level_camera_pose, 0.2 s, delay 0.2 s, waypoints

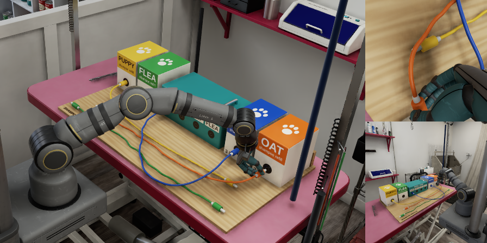R 308 993 1236, 73 67 -12, -53 67 52, 12, tips 13 26 104, 18 51 105, 3 51 105. Base. Camera 1889, 4 55 83, 100 -7 0
R577748559573567488447567552012t500500500i500500500m500500500 B500500500

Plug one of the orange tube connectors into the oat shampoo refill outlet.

R579748561574566490447567552000t500513496i499491497m500496498
